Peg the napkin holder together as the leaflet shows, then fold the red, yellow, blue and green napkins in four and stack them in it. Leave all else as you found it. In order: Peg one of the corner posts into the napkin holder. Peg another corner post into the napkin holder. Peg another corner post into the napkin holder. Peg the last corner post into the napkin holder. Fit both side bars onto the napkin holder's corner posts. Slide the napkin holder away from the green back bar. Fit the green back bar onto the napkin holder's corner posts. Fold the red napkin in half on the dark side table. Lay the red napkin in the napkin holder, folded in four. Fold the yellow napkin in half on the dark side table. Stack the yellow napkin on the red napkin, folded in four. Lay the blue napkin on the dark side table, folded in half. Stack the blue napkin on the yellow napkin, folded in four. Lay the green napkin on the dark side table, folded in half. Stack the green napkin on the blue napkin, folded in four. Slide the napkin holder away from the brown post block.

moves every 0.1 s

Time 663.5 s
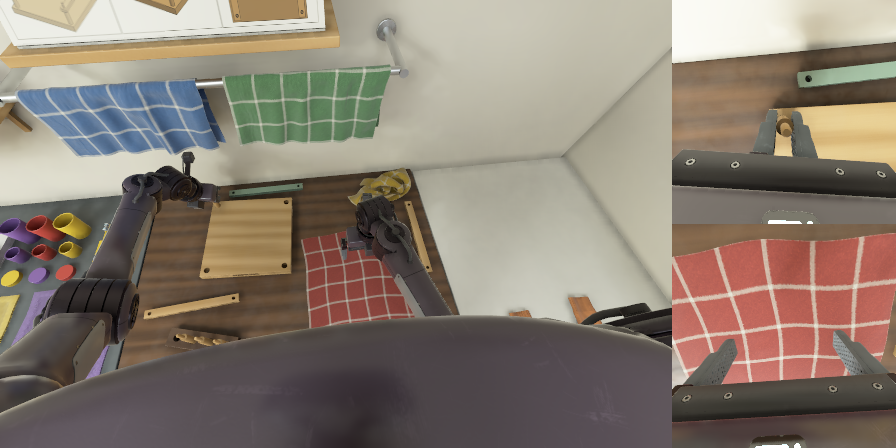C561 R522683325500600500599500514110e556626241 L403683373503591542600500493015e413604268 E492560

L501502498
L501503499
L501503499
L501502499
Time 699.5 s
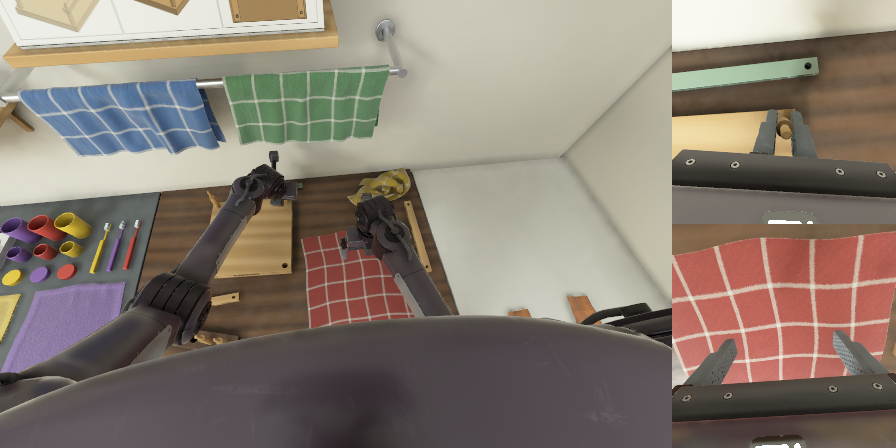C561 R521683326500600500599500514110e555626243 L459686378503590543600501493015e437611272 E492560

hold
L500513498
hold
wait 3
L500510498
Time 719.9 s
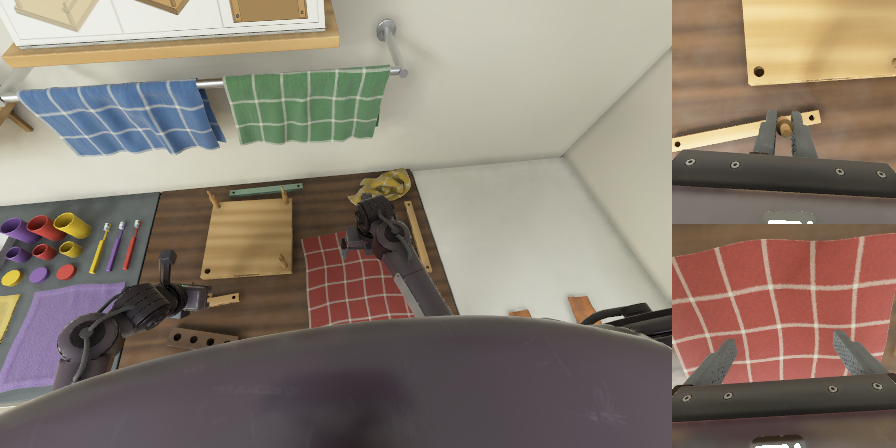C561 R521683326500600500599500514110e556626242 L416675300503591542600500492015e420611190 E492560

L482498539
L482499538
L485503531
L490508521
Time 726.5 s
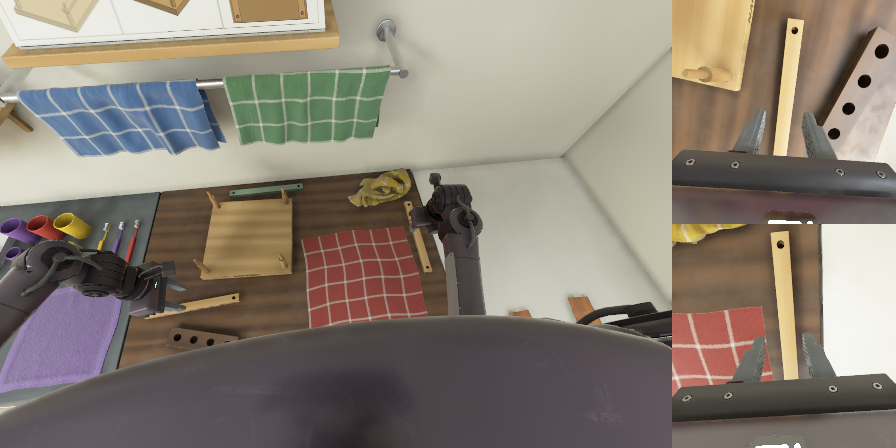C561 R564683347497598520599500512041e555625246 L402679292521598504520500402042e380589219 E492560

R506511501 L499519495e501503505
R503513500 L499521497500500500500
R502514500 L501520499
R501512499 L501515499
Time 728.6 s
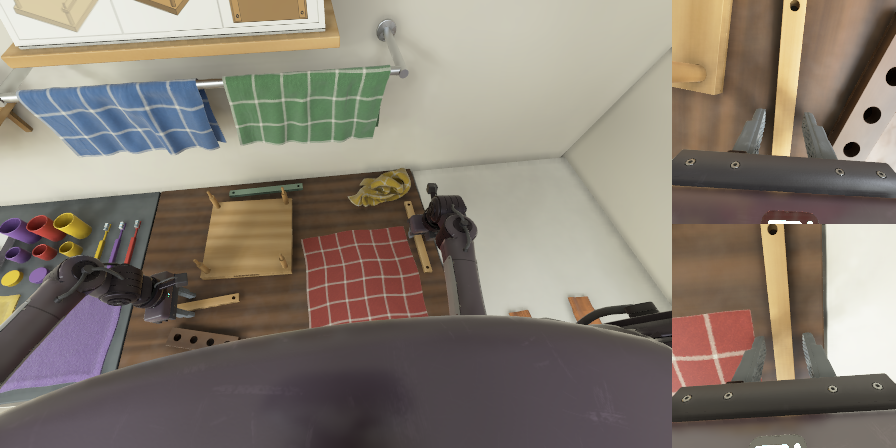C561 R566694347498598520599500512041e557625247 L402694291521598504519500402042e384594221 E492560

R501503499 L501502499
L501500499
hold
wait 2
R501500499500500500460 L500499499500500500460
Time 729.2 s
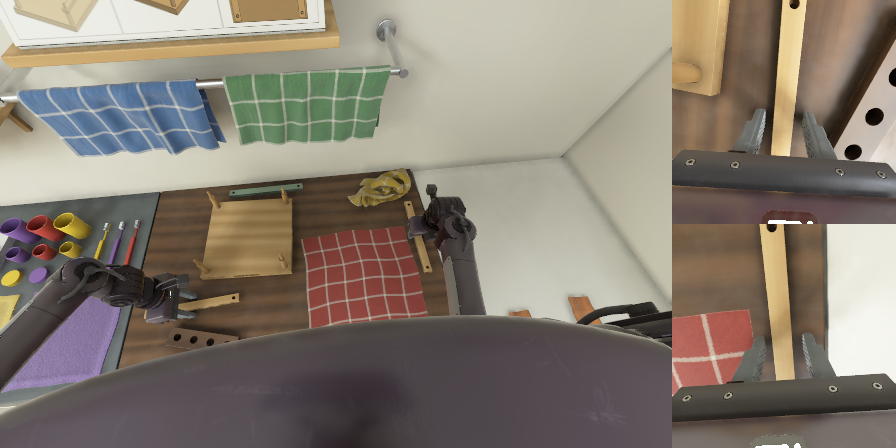C561 R566695347498598521599500512041e557625247 L402695291521598504519500402042e384595222 E492560

R501500499500500500460 L500499499500500500460
R501500499500500500460 L501499500500500500460
R501500499500500500464
L501499499500500500474
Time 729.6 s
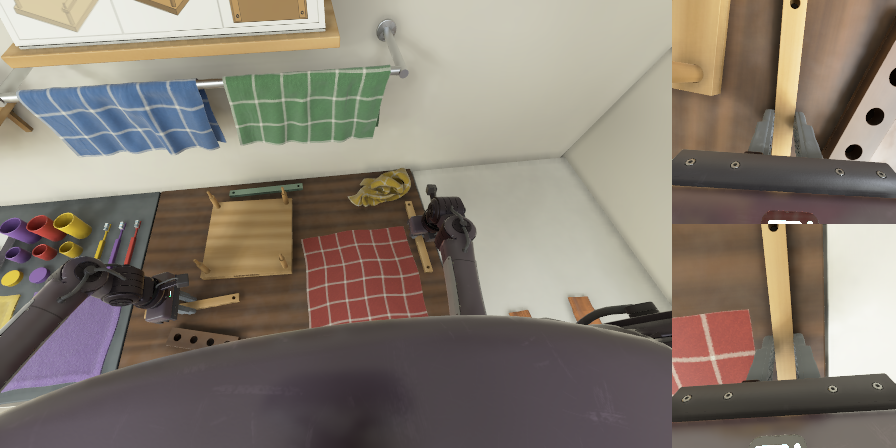C561 R566695347498598520599500512021e557625247 L402695291521598504519500402021e384595222 E492560

hold
hold
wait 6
Re504500502
R501500500e513500502
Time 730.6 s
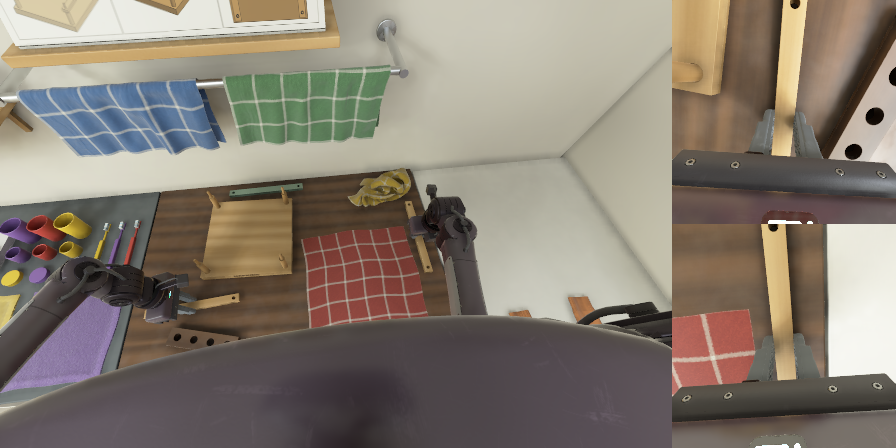C561 R566695347498598520599500512021e558625247 L402695291521598504519500402021e384595222 E492560

Re521499503
Re523497505
Re524496506
Re525495508
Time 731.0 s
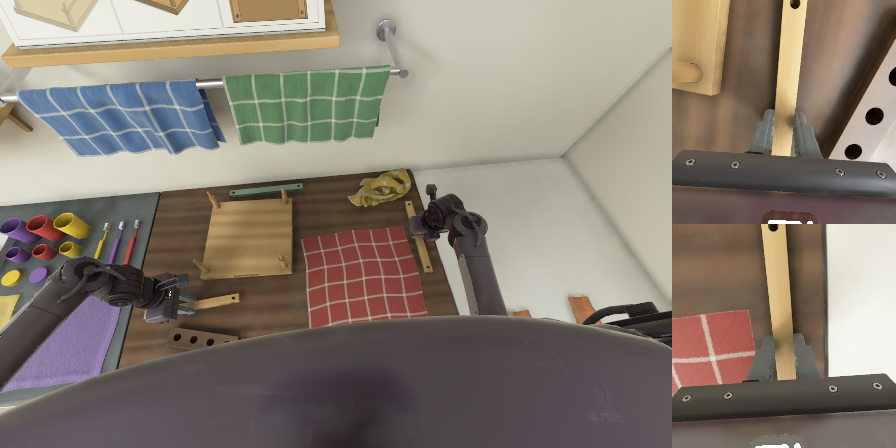C561 R566695347498598521599500512021e567624248 L402695291521598504519500402021e384595222 E492560

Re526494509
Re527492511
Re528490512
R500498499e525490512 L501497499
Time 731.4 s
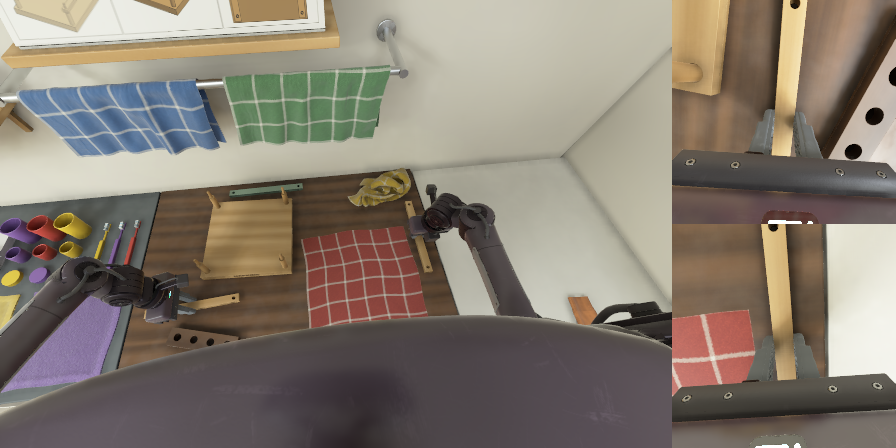C561 R566695347498598521599500512021e579621252 L402695291521598504519500402021e384595222 E492560

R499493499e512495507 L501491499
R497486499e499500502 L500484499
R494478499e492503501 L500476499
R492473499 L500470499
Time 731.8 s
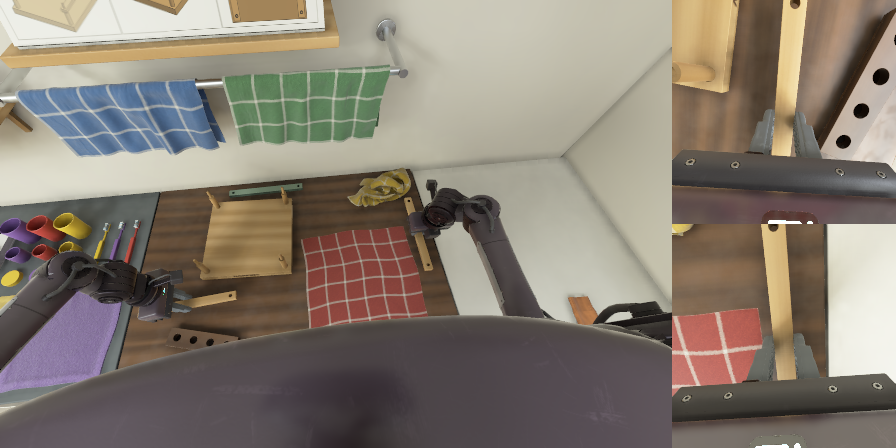C561 R564688347498598521599500512021e581620253 L401687291521598504519500402021e382591220 E492560

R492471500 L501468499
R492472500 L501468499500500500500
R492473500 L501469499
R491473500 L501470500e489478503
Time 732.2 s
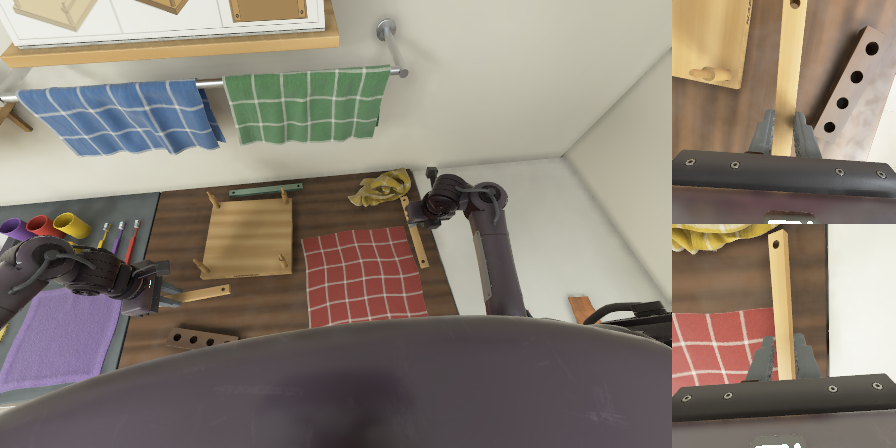C561 R560677347498598521599500512022e572623255 L402675291521598504519500402021e378584219 E492560

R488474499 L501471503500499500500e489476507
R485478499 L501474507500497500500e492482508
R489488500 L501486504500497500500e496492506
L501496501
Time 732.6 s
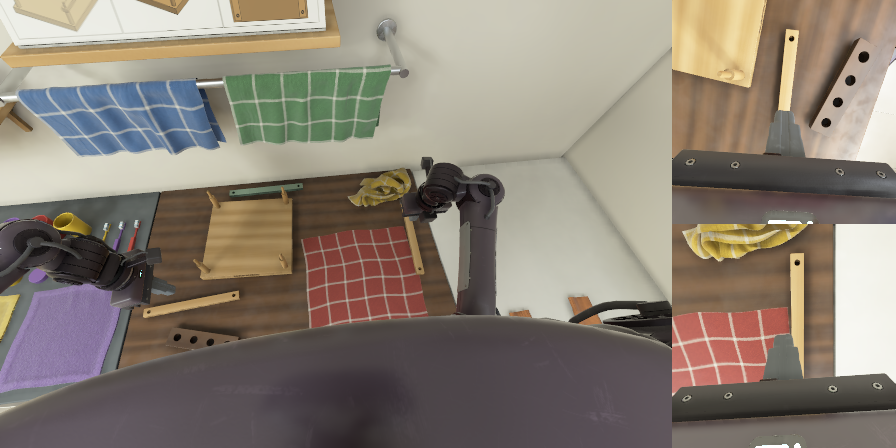C561 R555668347498598521599500512000e558624258 L402665293520598505523500403000e374575221 E492560

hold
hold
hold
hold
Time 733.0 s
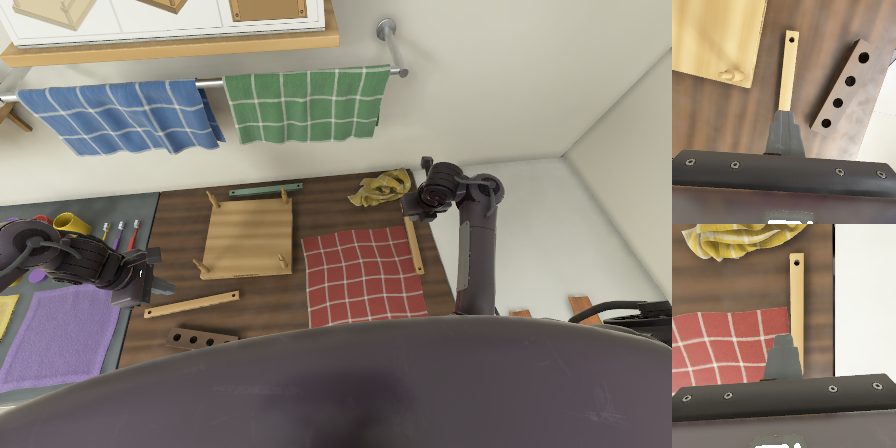C561 R555668347498598520599500512000e557624258 L402665294520598505522500403000e374575221 E492560

R503505499498501500510 L500506499500500502510
R507512498497501500523e508500500 L501513498499501504523
R510519498495502500500e511500498 L501521497499501505500
R512524498493502499537e513498502 L501527497499501507539
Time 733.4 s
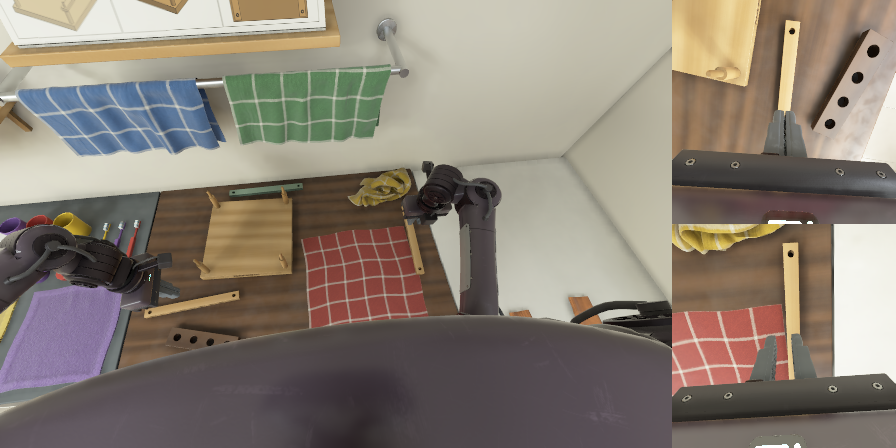C561 R558675347499599514600500509023e560624258 L402672293514599503521500402008e375580222 E492560

R512526498493502499500e516497507 L500530497498501508500
R512526497494503500511e517497509 L500529498498501507527
R508523498496502500500 L500525498499501505500
R505519498498501500500 L501521498500500503500
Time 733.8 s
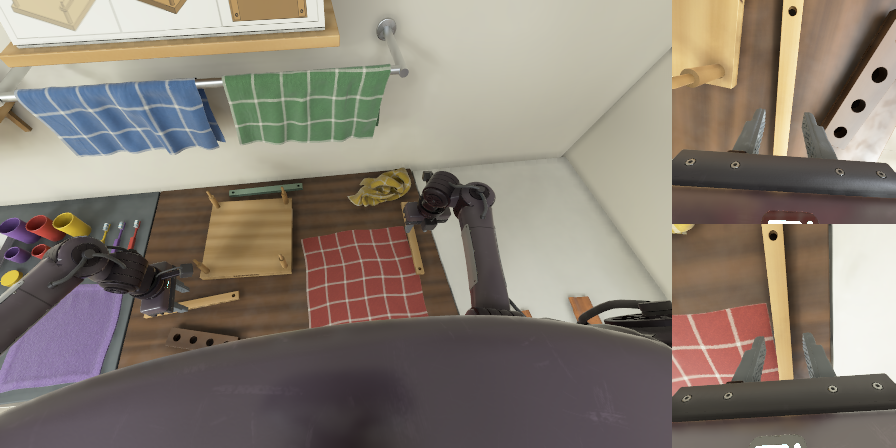C561 R561685346500600506600500507041e566622260 L401684292506600501520499402042e379588224 E492560

R503516498 L501518498
R502516498500500500500 L500517498
R501515499 L500516499
R501514500 L501516499
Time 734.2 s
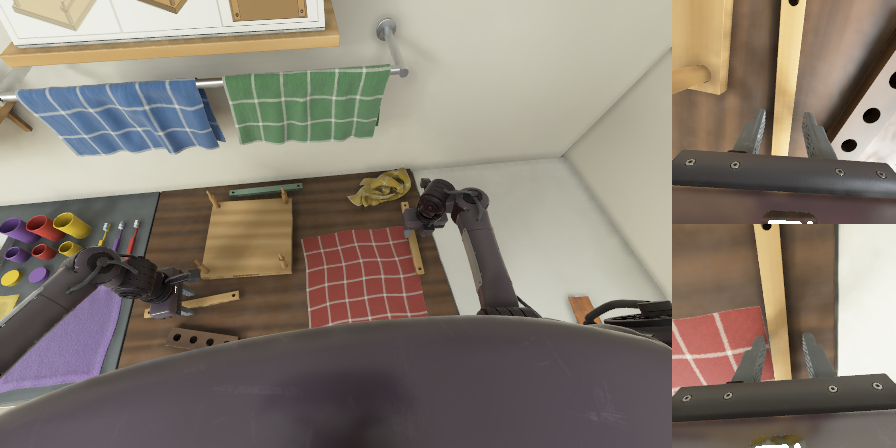C561 R562693346500600505600500506041e571621261 L401692292505600501520500402042e381592225 E492560

R504509500 L501509500
R508502500 L501502500
R510499500
R510499500
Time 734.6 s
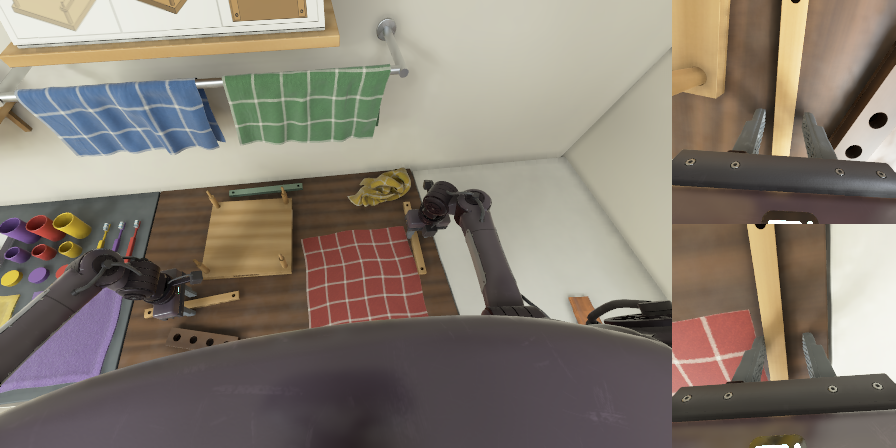C561 R565694346500600505600500506041e573621261 L401694292505600501520500402042e382593225 E492560

R510500501
R510500501
R504499500
R498499499
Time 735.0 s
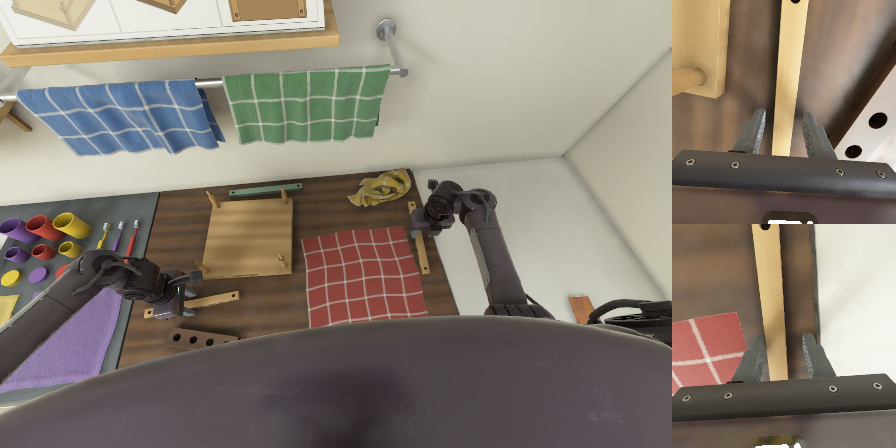C561 R568694347500600505600500506041e575620262 L401694292505600501520500402042e382593225 E492560

R496499498
R496499498
hold
hold
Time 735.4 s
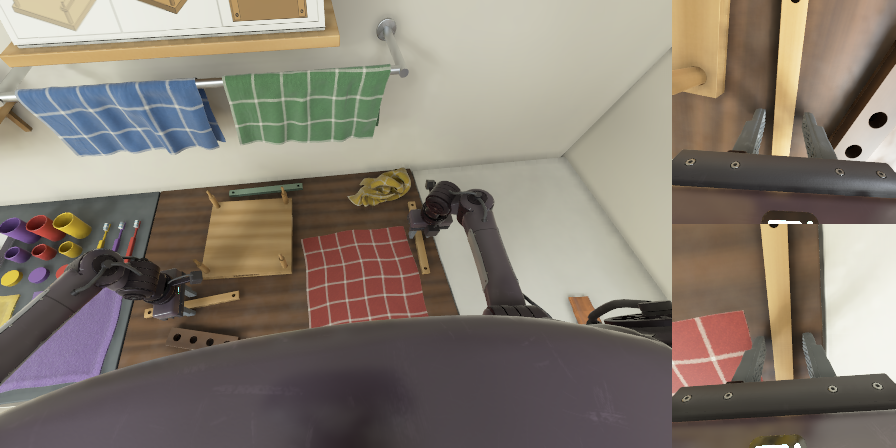C561 R566694346500600505600500506041e574621261 L401694292505600501520500402042e382593225 E492560

hold
L500500499
L500502499
L501503499
L501502499
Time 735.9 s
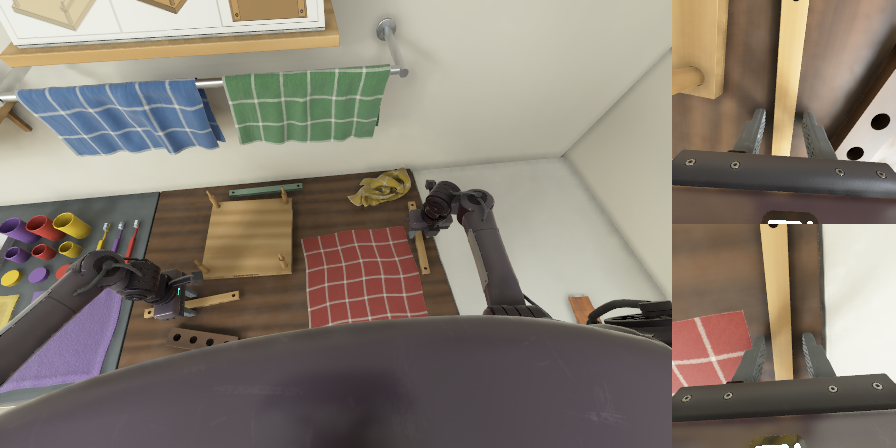C561 R566694346500600505600500506041e574621261 L401695292505600501520500402042e383593225 E492560

L501502499
L501503499
L500503499
L500499499
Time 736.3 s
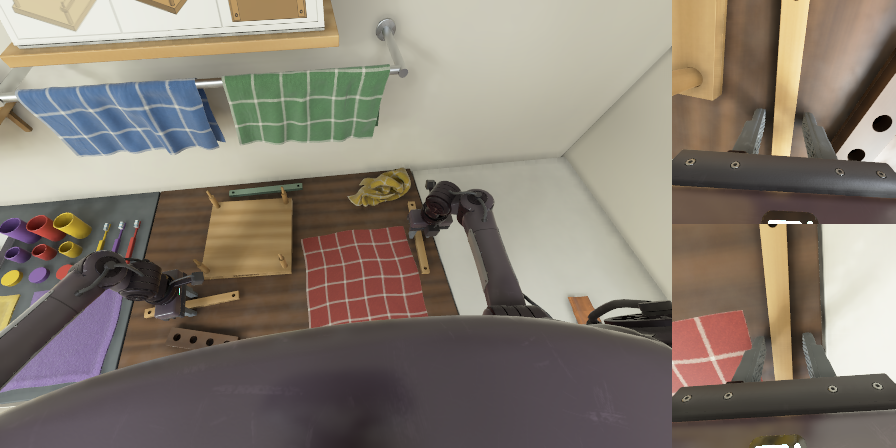C561 R566694347500600505600500506041e574621262 L401696293505600501520500402042e383594226 E492560

hold
hold
hold
hold
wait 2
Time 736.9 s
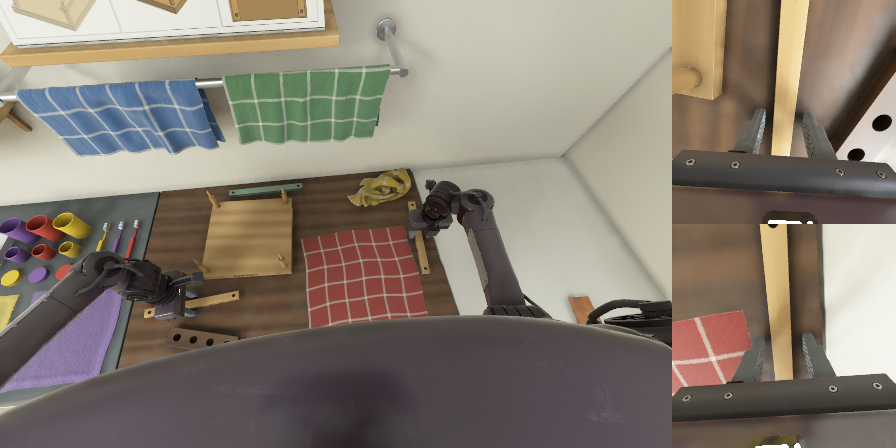C561 R566694346500600505600500506041e574621261 L401696292505600501520500402042e383594226 E492560

R500501499
R501502499
R501503499
R501503499
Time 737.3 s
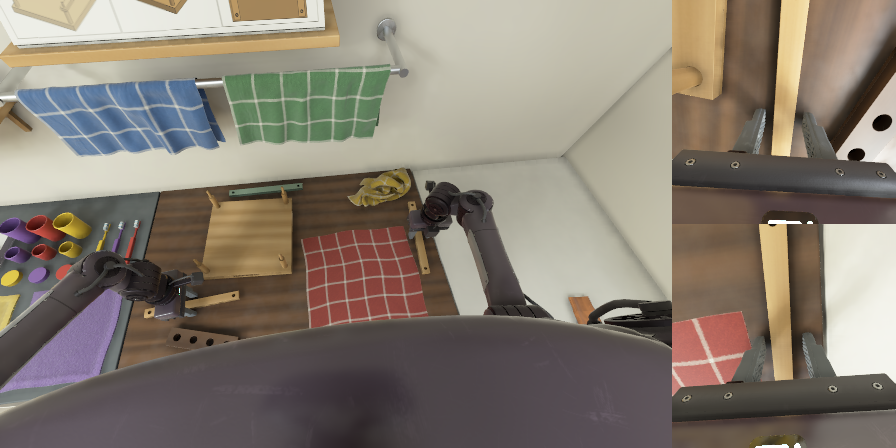C561 R566696346500600505600500506041e575620261 L401696292505600501520500402042e383594226 E492560

R500503499
R500503499
R501500499
hold
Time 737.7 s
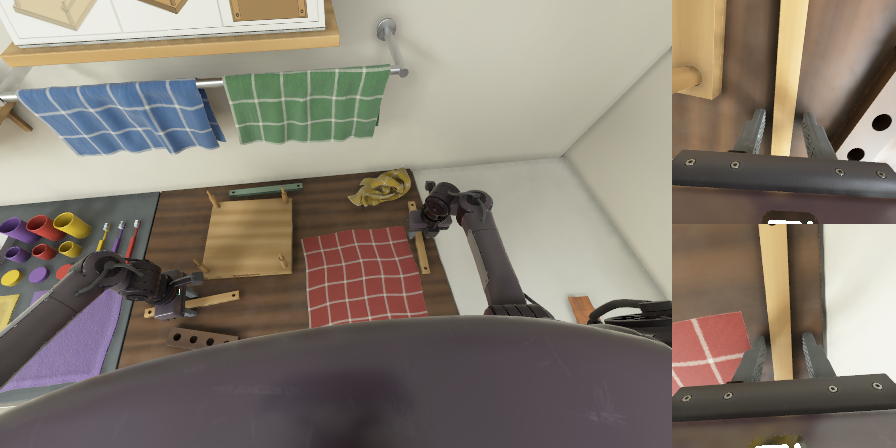C561 R566696347500600505600500506041e575620262 L401696292505600501520500402042e383594226 E492560

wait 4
R500500499500500500495 L501499499500500500495
hold
hold
hold
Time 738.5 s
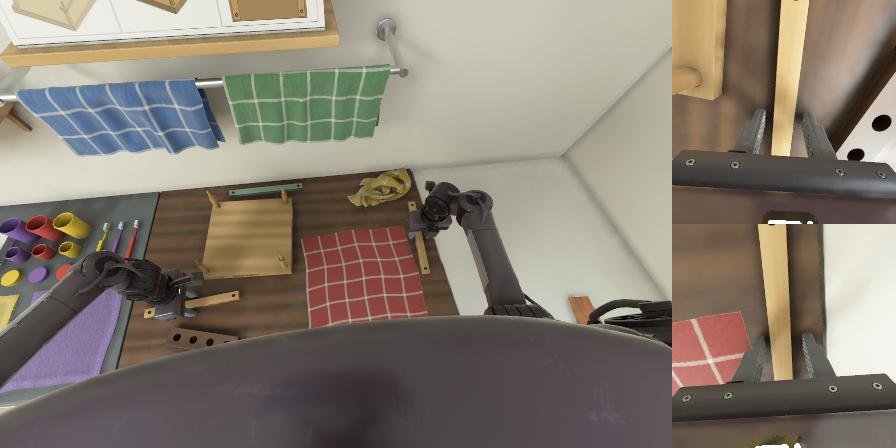C561 R566696346500600505600500506039e575620262 L401696292505600501520500402039e383594226 E492560

R500500499500500500495 L500499499500500500495
R500500499500500500495 L500499499500500500495
R501500499500500500495 L500499500500500500495
R501500500500500500495 L501499500500500500495
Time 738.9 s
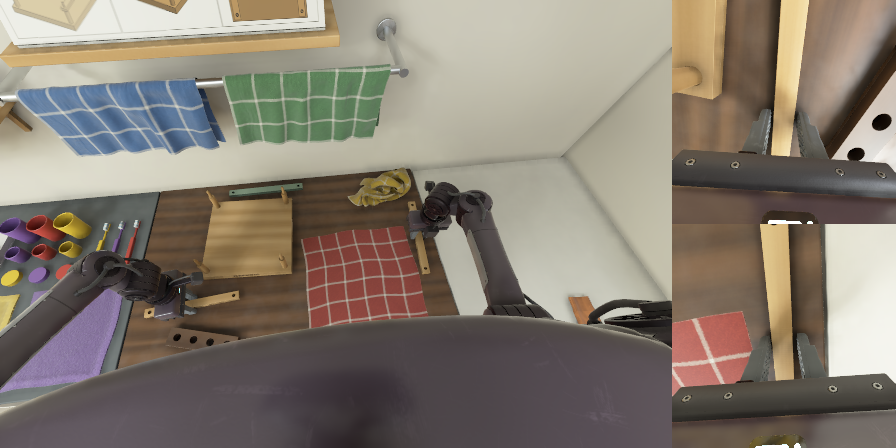C561 R566696346500600505600500506029e575620262 L401695292505600501520500402029e383594226 E492560

R501500500500500500495 L501499499500500500495
R501500500501500500495 L501500499500500500495
R501500499501500500495 L501500499500500500495
R501500499 L501499499500500500495
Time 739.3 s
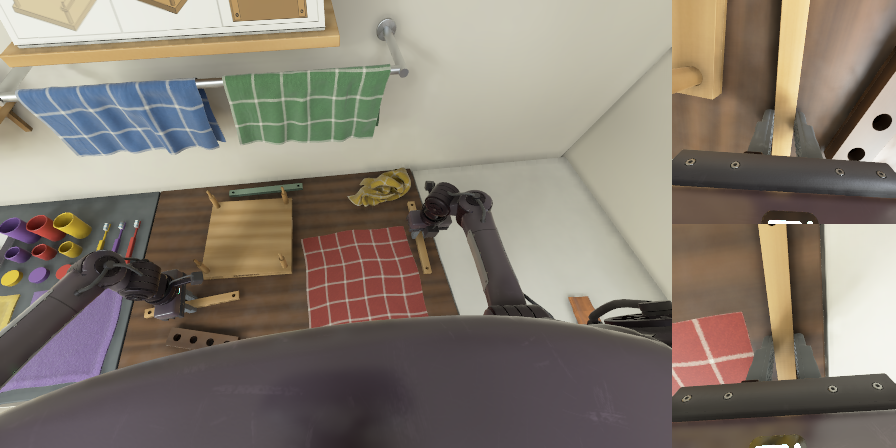C561 R566696347500600506600500506021e575620262 L401696292505600501520500402022e383594226 E492560

R501500499500500500495
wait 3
R501498499 L501498499
R501497499 L501496499
R500495500 L500494499
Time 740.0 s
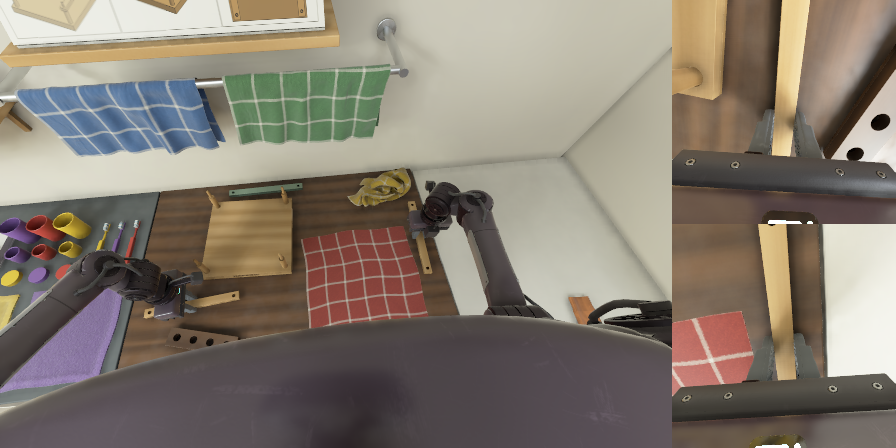C561 R566695346500600505600500506021e574620261 L401695292506600501520499402021e383593226 E492560

R500493500 L500494499
R501492499 L501493500
R501493499 L501492500
R501494499 L500493500
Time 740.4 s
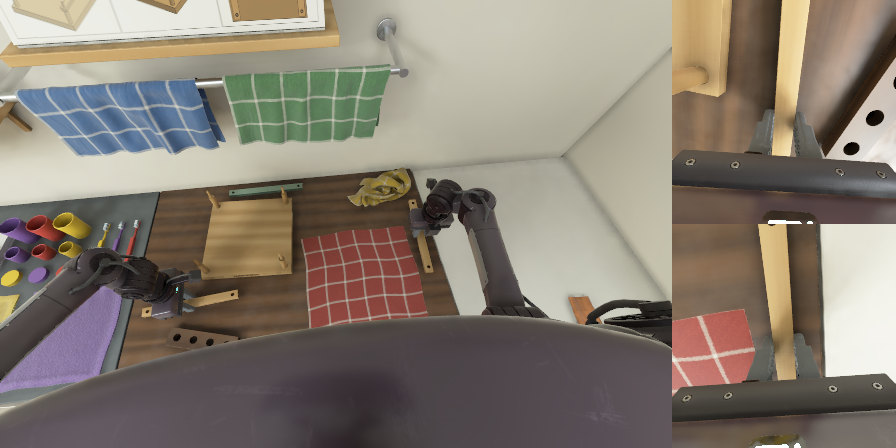C561 R566693346500600506600500506021e573621261 L401693292506600501520500402021e382592225 E492560

R500494500 L501495499
L501496499
hold
hold
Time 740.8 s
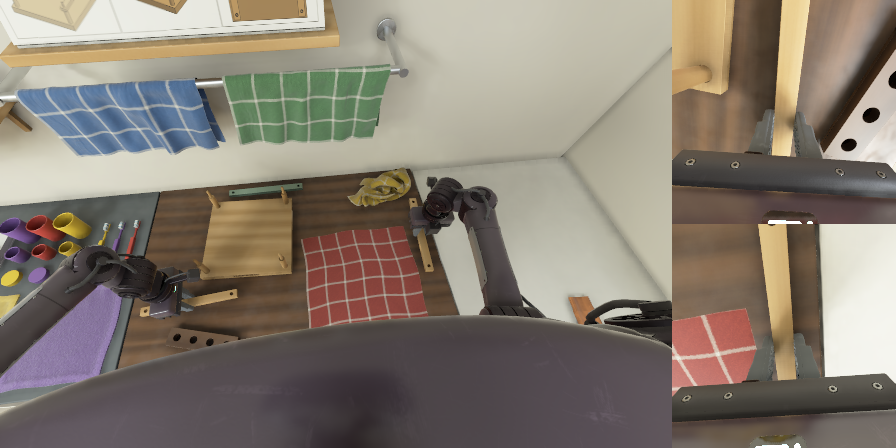C561 R566691346500600505600500506021e573621261 L401691292506600501520499402021e381591225 E492560

hold
Re504498504
Re512494508
Re517492511
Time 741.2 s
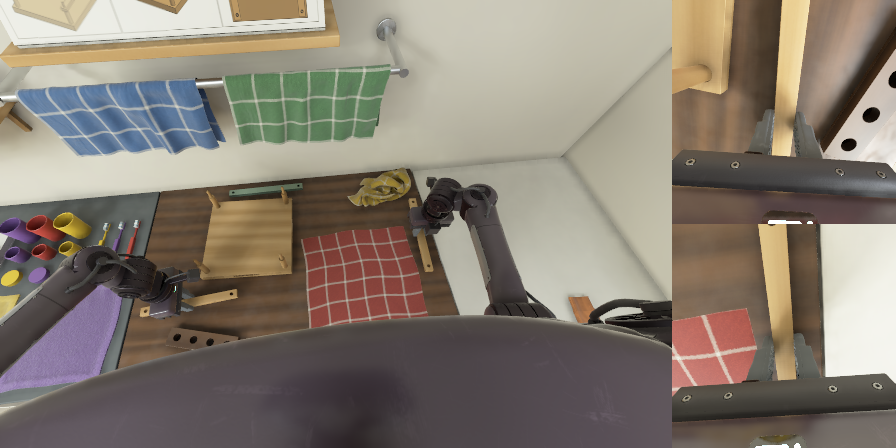C561 R566691347500600506600500506021e575620262 L401691292506600501520499402021e381591225 E492560

Re519490512
Re519489512
Re519488513
Re518487513
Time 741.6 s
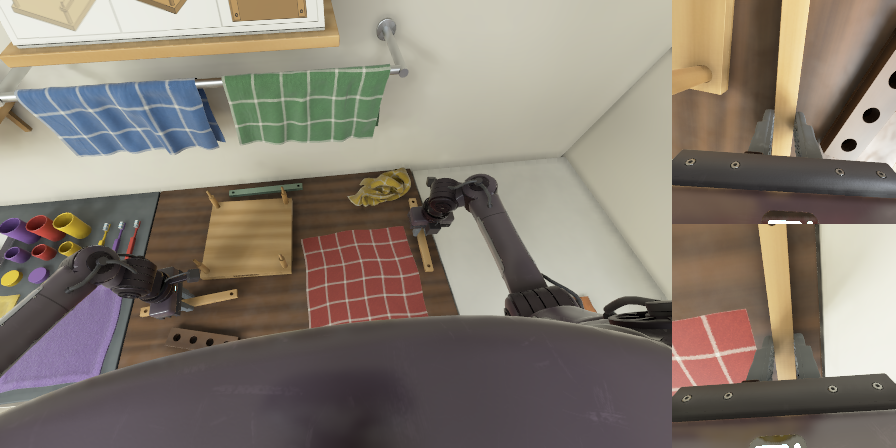C561 R566691346500600506600500506021e584615267 L401691292506600501520499402021e381591225 E492560

Re518486513
Re517485513
Re516485513
Re514484513
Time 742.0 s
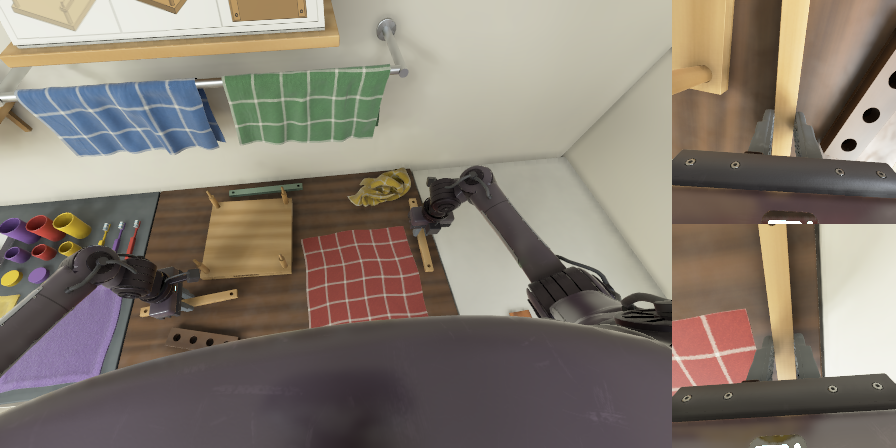C561 R566691346500600506600500506021e591609272 L401691292506600501520499402021e381591225 E492560

Re513484513
Re512484513
Re511484513
Re509483514
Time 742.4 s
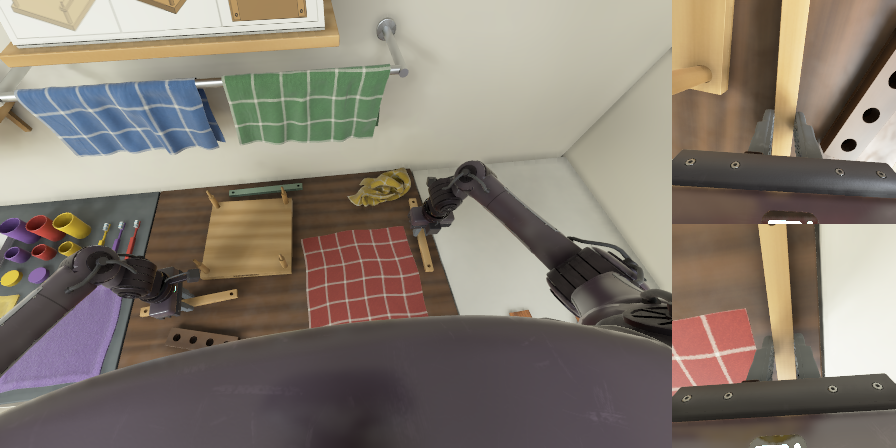C561 R566691346500600506600500506021e597602277 L401691292506600501520499402021e381591225 E492560

Re508483514
Re507483513
R501499499e505483513
Re504483513
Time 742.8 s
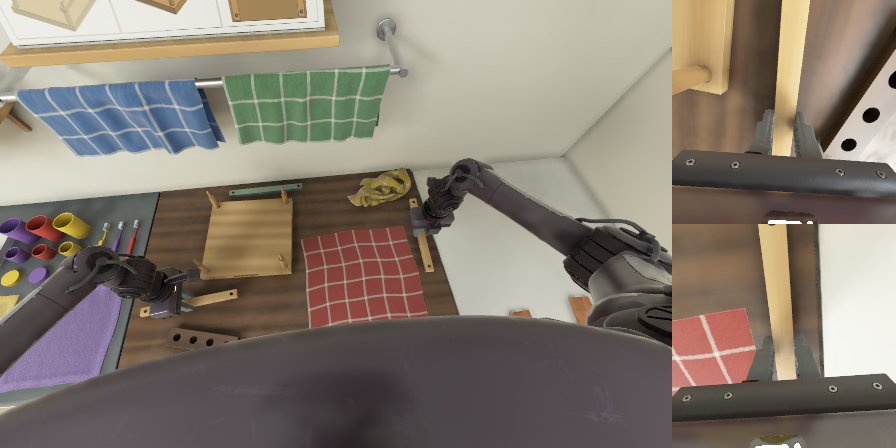C561 R566691346500600506600500506021e601595282 L401691292506600501520499402021e381591225 E492560

Re503484513
Re502484513
Re500484513
Re500484513
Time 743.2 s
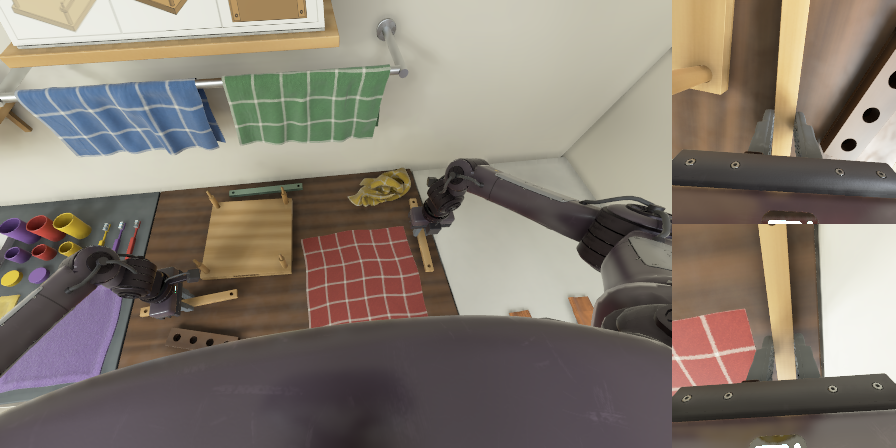C561 R566691346500600506600500506021e603587287 L401691292505600501520499402021e381591225 E492560

R500498499e499485512
R500493499e500489508 L500494499
R501487499 L500487499
R501481498 L500480499
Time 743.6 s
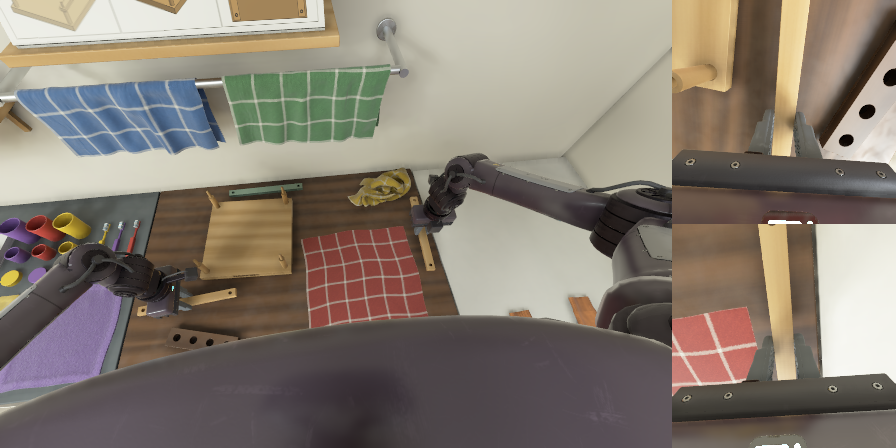C561 R566689346500600505600500506021e604582289 L401688292505600501520500402021e380590224 E492560

R500475499 L501475498
R500473499 L500474499
R500474499 L501474499
R500474500e504487503 L501474499
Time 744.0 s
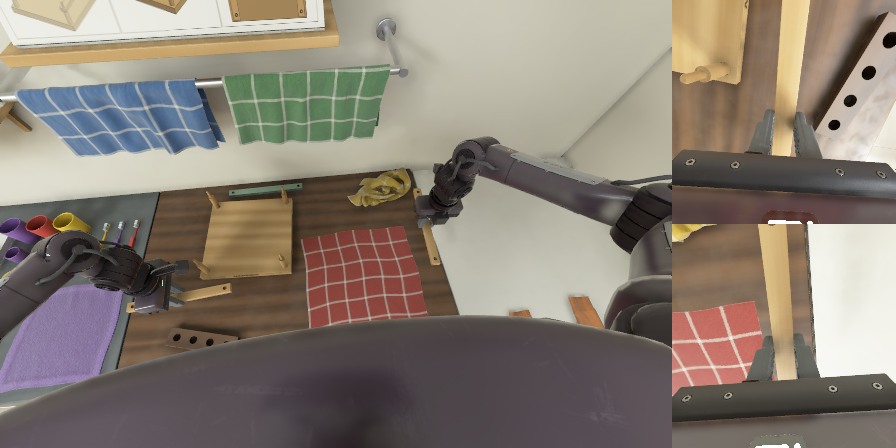C561 R566676346500600506600500506021e608577288 L401676292505600501520500402021e377585224 E492560

R500474499 L500474499e493486503
R501474499 L500474499e492482504
R500475499 L500474499e492481505
R500480499 L500480499e494486504
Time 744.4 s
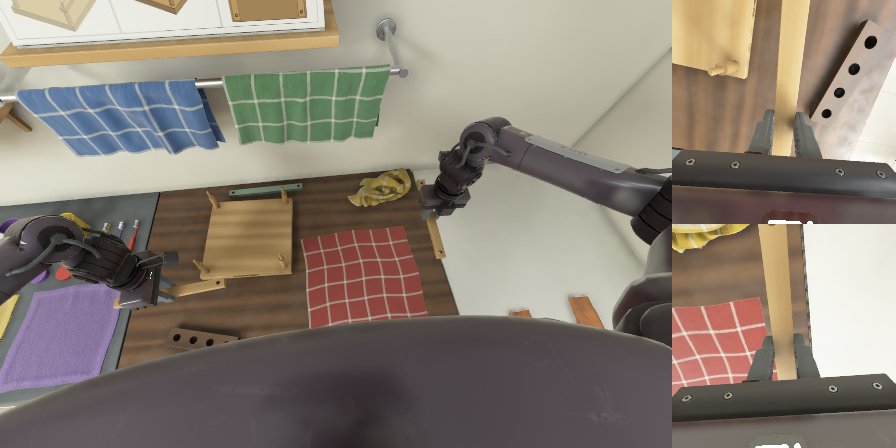C561 R566665346500600506600500506021e610572288 L401665292505600501520500402021e374577225 E492560

R501487499 L500487499500500500500e497492503
R500494499 Le499497502
L501498499
hold
R501499499
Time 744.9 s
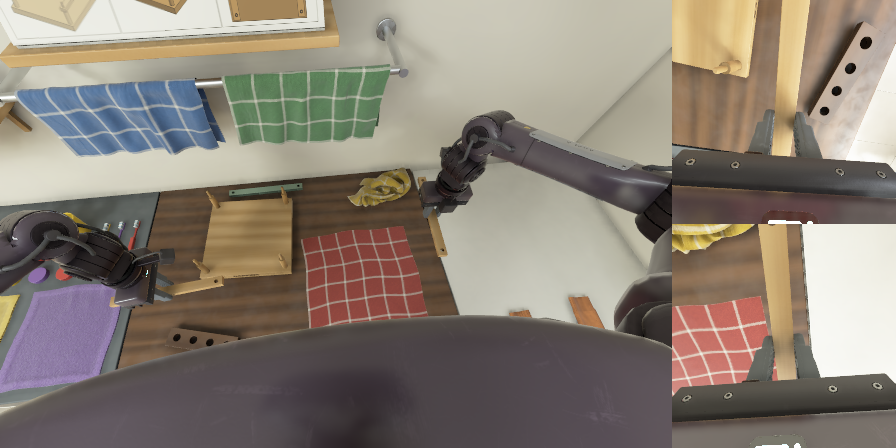C561 R566663346500600505600500506021e611571288 L401663292505600501520500402021e373574225 E492560

B501501500
B506508500
B516519499
B525530499
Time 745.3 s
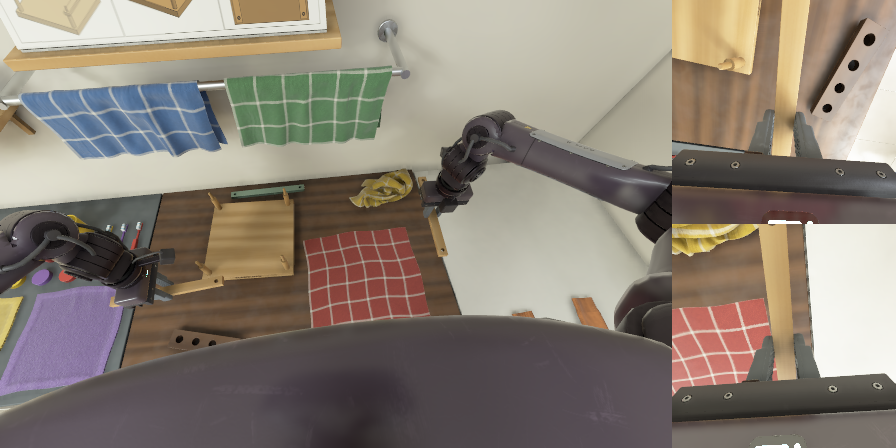C561 R565663347499600506600501506021e607571290 L400662293505600501520500402021e369574228 E492560

B529535499
B527532500
B520523500
hold
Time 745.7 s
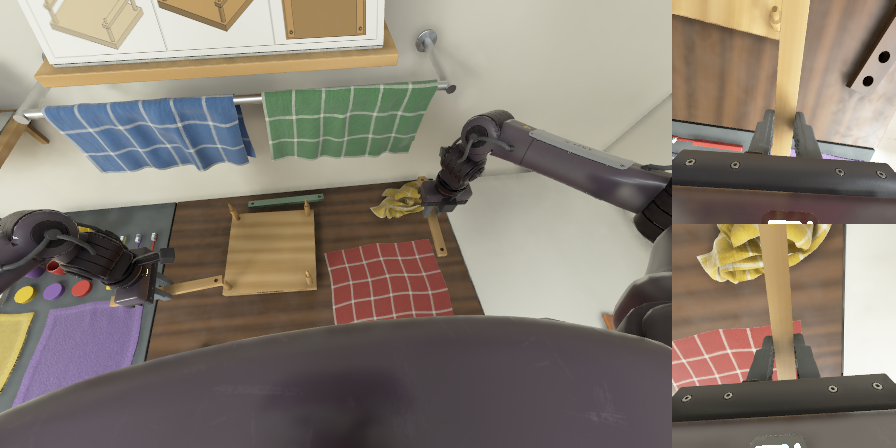C562 R567663345501600505600499506021e614571286 L403664291506600500520499402021e376574223 E492560

hold
hold
hold
hold
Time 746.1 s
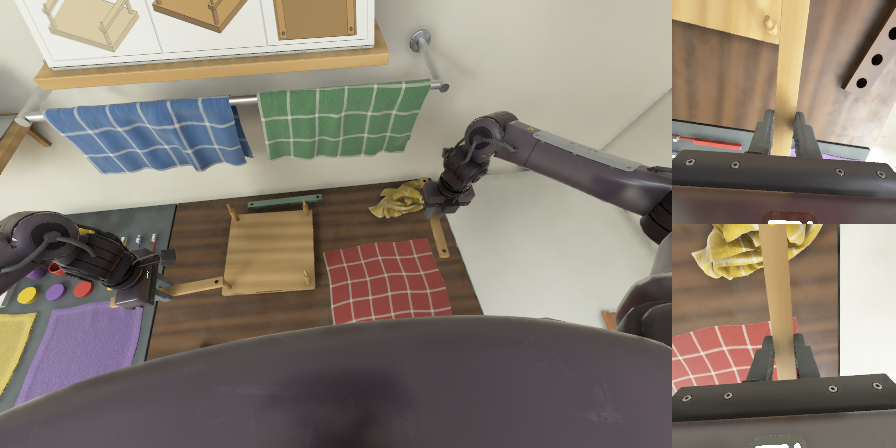C561 R566663346499600506600501506021e609571289 L401662292505600501520500402021e371574226 E492560

hold
hold
hold
hold
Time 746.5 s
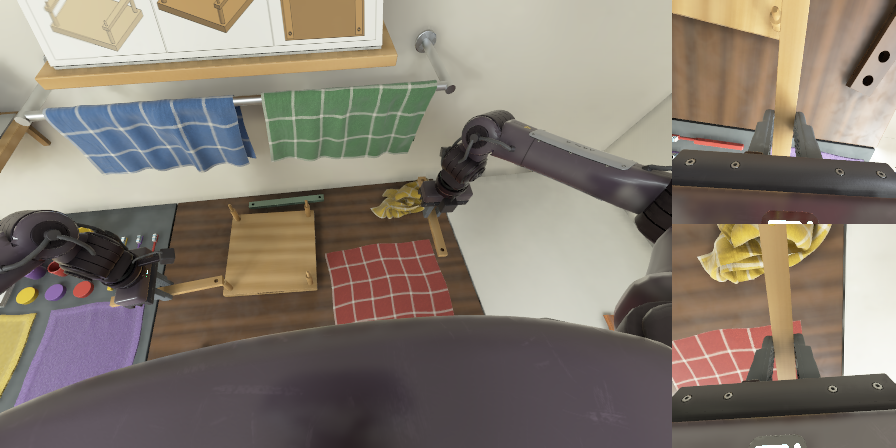C561 R566663346500600505600500506021e612571288 L402663292506600501520499402021e374574225 E492560

hold
R494499498 L503499502500497500500
R485500498 L504500506500493500500e502506508
R478500498 L505500509500490500500e502506511
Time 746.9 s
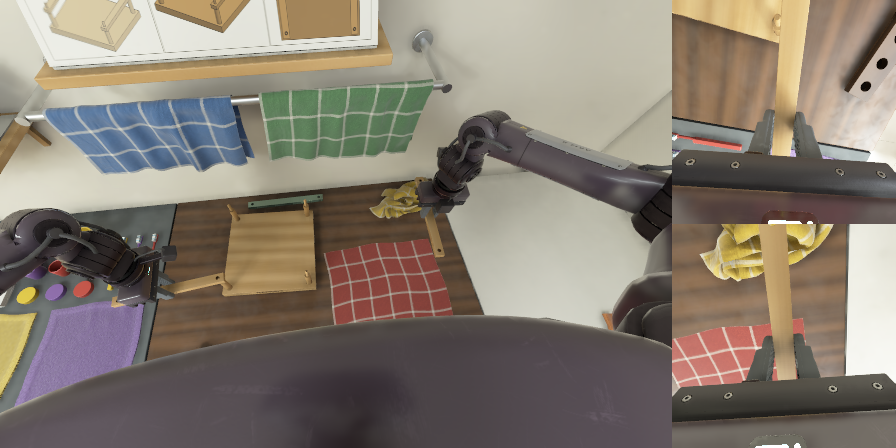C561 R563663346499600506600500506021e609572289 L402663294505600501525500403021e373575227 E492560

R475499496 L506500511500488500500e503507513
R473499495 L507499510500487500500e503506513
R473499495 L508499510500487500500e503505513
R474499495 L508499511500487500500e503505514
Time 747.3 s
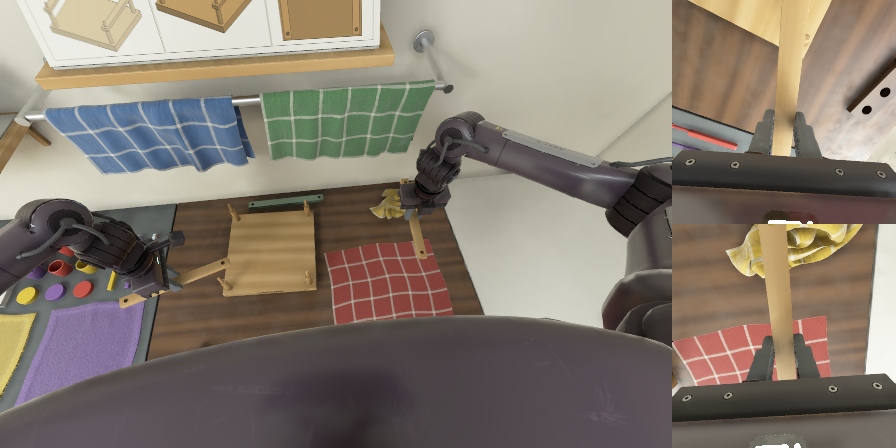C561 R552663344500600506600500506021e605574293 L405663298505600502543499410021e374577231 E492560

R473499495e484502513 L508499511500487500500e503504515
R472500495e483498515 L508500511500487500500e503504514
R471499496e482499515 L508499512501486500500e504504515
R472499495e481499514 L508499512501486500500e503503515
